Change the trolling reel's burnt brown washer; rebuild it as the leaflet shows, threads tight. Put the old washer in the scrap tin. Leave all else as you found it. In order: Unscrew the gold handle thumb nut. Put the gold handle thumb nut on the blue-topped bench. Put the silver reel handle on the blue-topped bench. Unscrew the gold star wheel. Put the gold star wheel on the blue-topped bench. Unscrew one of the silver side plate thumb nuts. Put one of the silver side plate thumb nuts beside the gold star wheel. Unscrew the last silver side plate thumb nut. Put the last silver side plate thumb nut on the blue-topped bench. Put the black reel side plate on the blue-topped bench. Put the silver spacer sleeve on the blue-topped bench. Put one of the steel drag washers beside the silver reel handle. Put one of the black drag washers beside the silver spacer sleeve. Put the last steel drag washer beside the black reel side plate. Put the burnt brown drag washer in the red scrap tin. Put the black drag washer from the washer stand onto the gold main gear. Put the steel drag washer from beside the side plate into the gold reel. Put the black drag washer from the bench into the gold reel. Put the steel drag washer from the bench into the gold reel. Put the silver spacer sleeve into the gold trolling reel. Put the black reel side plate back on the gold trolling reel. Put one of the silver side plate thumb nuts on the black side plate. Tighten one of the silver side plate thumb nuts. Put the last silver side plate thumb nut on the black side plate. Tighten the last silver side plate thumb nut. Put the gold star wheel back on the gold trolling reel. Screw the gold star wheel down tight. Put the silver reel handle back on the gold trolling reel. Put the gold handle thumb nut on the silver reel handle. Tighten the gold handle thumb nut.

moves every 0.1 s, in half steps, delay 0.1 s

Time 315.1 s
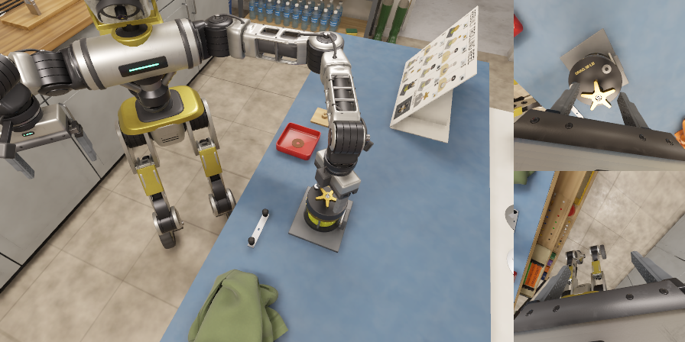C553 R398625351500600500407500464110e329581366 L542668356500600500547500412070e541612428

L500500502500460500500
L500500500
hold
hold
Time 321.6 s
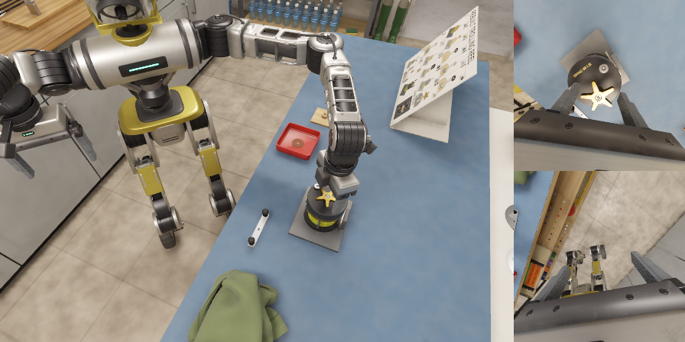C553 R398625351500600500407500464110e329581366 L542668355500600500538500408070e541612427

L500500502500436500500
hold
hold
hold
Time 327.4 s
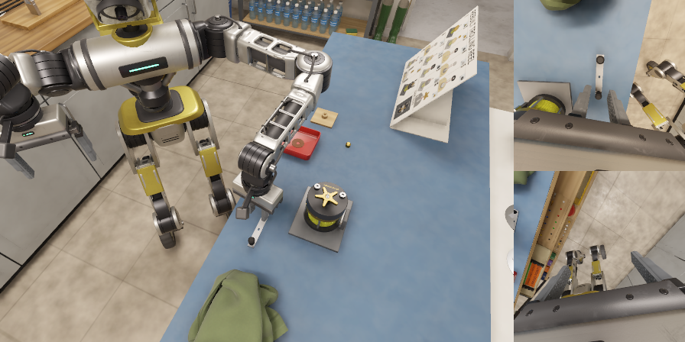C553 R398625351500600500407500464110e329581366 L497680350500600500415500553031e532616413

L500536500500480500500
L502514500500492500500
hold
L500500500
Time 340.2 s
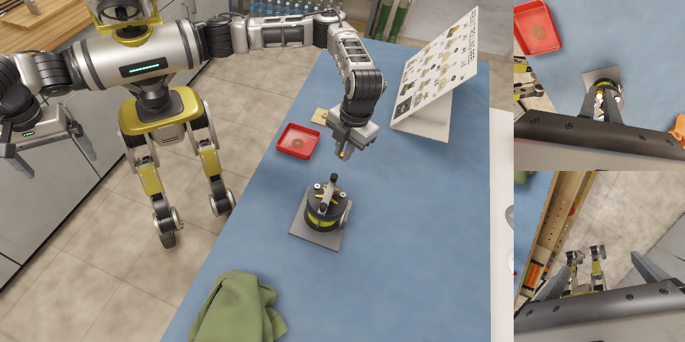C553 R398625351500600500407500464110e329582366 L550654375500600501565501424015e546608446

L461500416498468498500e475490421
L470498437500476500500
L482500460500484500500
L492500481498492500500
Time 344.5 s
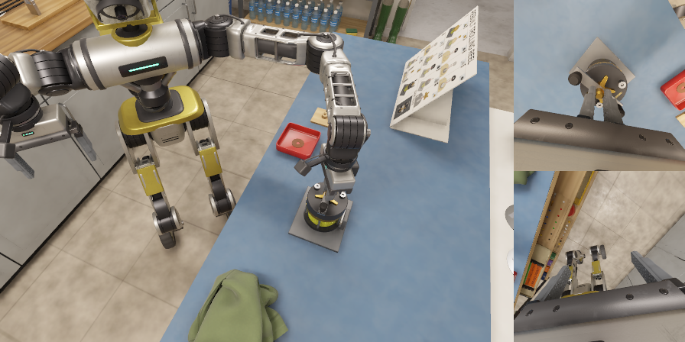C553 R398625351500600500407500464110e329582366 L541663355500600500502500600015e541612427

L502502500500610500500
L502502500500610500500e500496502
L502502500500610500500
L500502498500602500500
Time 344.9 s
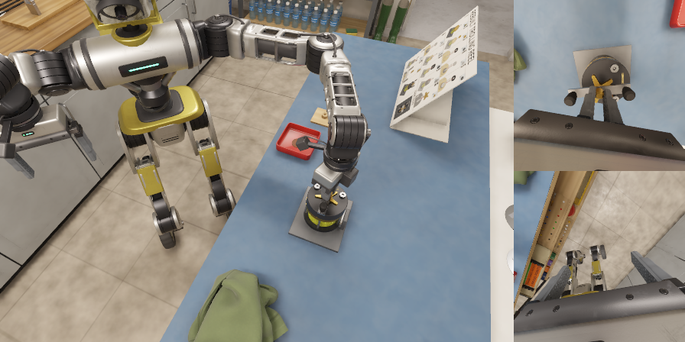C553 R398625351500600500407500464110e329582366 L541663355500600500576500565015e541612427

L500498498498562500500
L500496498498520500500
hold
L500496500500500500500
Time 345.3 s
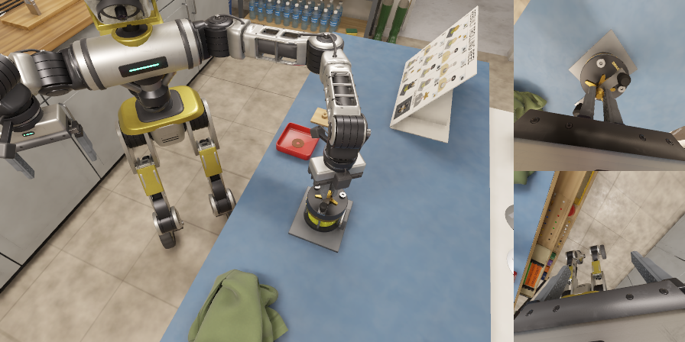C553 R398625351500600500407500464110e329582366 L541663355500600500598500522015e541612427

hold
hold
L500496498500500500510
L500496498500500500508
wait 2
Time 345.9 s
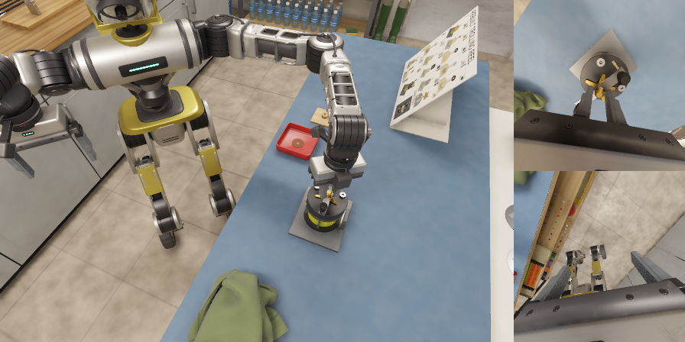C553 R398625351500600500407500464110e329582366 L541663355500600500598500521023e541612427

L500502502500474500500
L500500502500430500500
L502500500500400500500e500494500
L500502500500392500500
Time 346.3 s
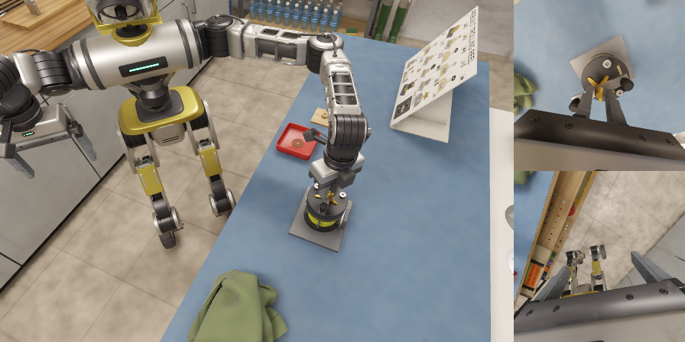C553 R398625351500600500407500464110e329582366 L541663355500600500578500562023e541612427

L500502500500390500500
L500502500500390500500
L500500500500390500500e500498500
L500500502502390500500
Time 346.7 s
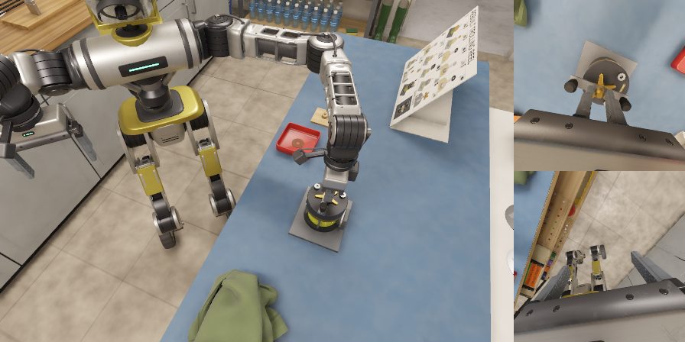C553 R398625351500600500407500464110e329582366 L541663355500600499516501599023e541612427

L500500500502390500500
L500500500500390500500e500492502
L500500500500390500500
L500500500500390500500
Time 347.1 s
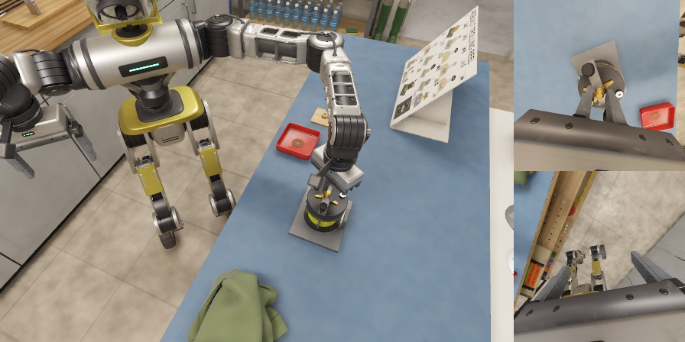C553 R398625351500600500407500464110e329582366 L541663355500600500429500570023e541611427

L500502500500390500500
L500502500500390500500
L500500500500390500500e500496502
L500500500500390500500
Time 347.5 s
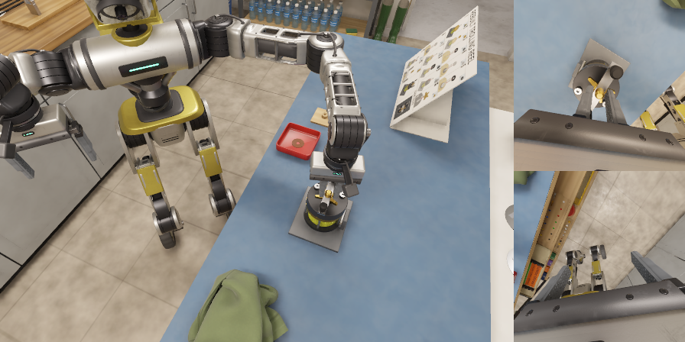C553 R398625351500600500407500464110e329582366 L541663355500600500400500504023e541612427

L500500500500390500500
L498502500500390500500e500496502
L500500500500390500500
L500500500500390500500
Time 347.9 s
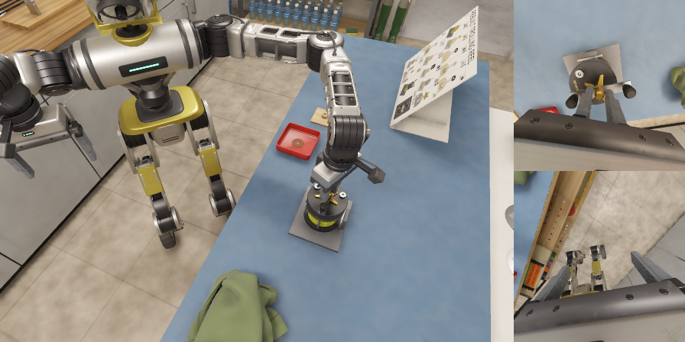C553 R398625351500600500407500464110e329582366 L541663355500600500439500421023e541611427

L500500500500390500500
L500500500500390500500e500496502
L500500500500390500500
L500500500500390500500
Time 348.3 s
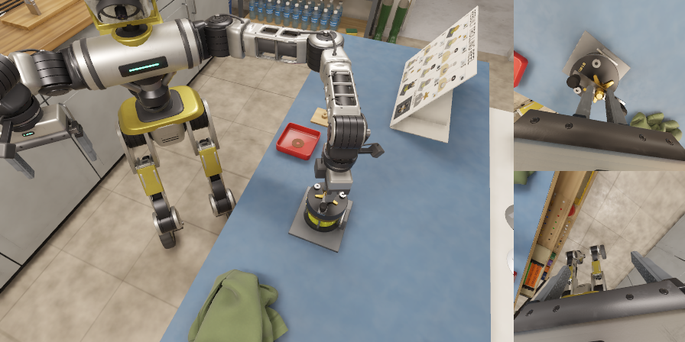C553 R398625351500600500407500464110e329582366 L541663355500600500508500400023e541611427

L500502500500390500500e500496502
L500502500498390500500
L500500498498416500500
L500500500500460500500
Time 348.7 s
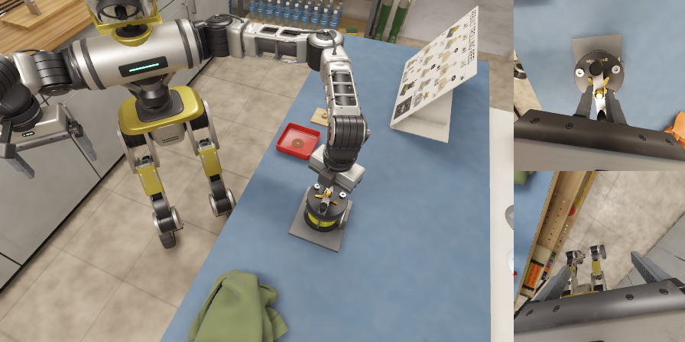C553 R398625351500600500407500464110e329582366 L541664355500600500578500438023e541610427

hold
hold
hold
L500500500500500500486
hold
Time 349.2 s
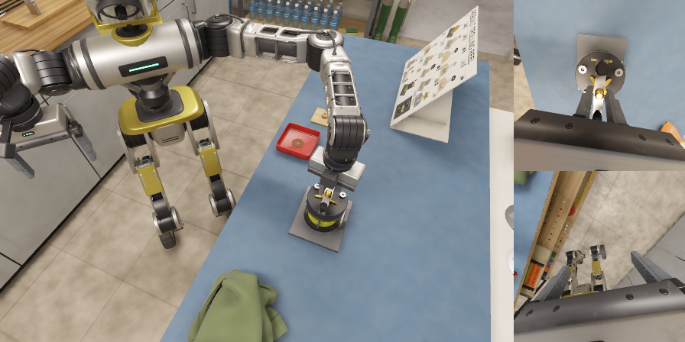C553 R398625351500600500407500464110e329582366 L541664355500600500584500446023e541611427

hold
hold
L500500500500526500500
L500500500500570500504
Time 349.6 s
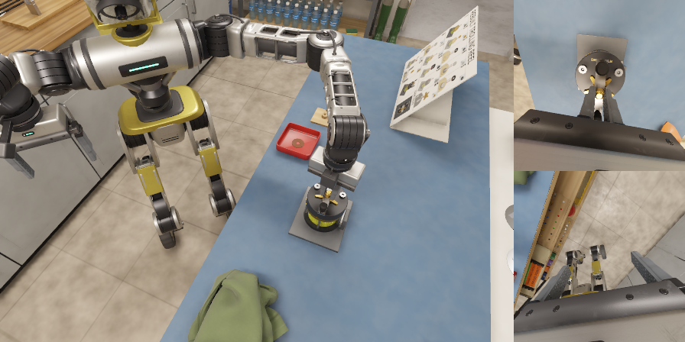C553 R398625351500600500407500464110e329582366 L541664355500600500583500444015e541611427

L500500500500600500500e500496502
L500500500500608500500
L500500500500610500500
L500500500500610500500
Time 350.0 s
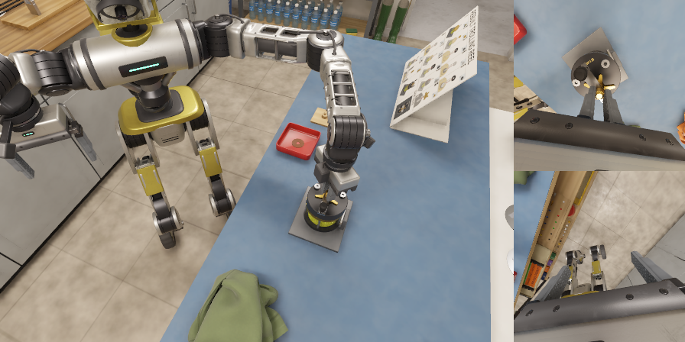C553 R398625351500600500407500464110e329582366 L541664355500600500523500403015e541610427

L500500500500610500500e500496502
L500500500500610500500
L500500500500610500500
L500500500500610500500
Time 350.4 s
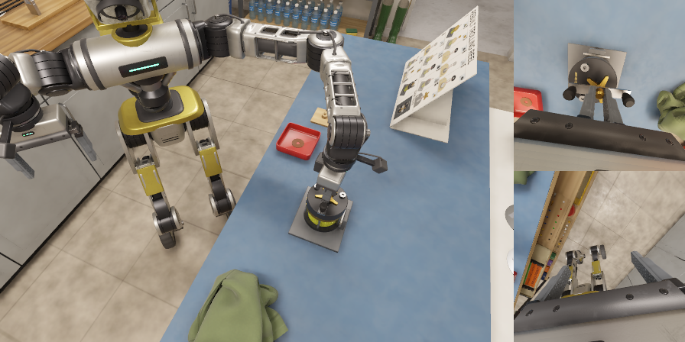C553 R398625351500600500407500464110e329582366 L541664355500600500442500418015e541611427

L500500500500610500500
L500500500500610500500e500496502
L500500500500610500500
L500500500500610500500
